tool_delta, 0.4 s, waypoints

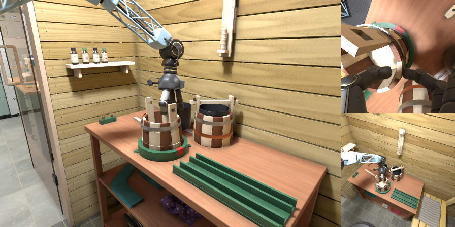R -12 281 842, -6 98 -21, 30 22 93, 20, tips 0 -25 158, 30 123 158, 0 18 157, -30 125 157. Camera 1191, 0 31 95, 100 0 0

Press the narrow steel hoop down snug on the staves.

R500500516503501500523t500499500i500502498m500522513r500499500
